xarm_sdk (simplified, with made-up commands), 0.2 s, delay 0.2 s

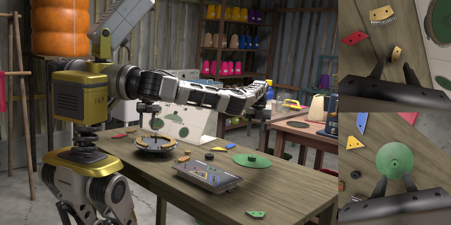R 517 -481 132, 0 0 -100, 44 -90 0, 42. L 504 78 72, -1 0 -100, 69 -72 -1, 49. Base. Camera -916 -807 534, 86 46 -22, 48 -87 6
right.set_servo_cartesian([517.2, -480.5, 131.8, 179.9, 0.1, 26.0])
right.set_gripper_position(323)
left.set_servo_cartesian([504.5, 78.4, 72.3, -179.6, 0.2, 43.7])
left.set_gripper_position(378)
base.move(0.0, 0.0, 0.0)

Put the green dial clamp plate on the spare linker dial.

right.set_servo_cartesian([517.0, -480.6, 131.6, 180.0, -0.1, 26.0])
left.set_servo_cartesian([509.0, 78.7, 57.0, -180.0, 0.0, 43.9])
left.set_gripper_position(382)
base.move(-0.1, 0.0, 0.0)
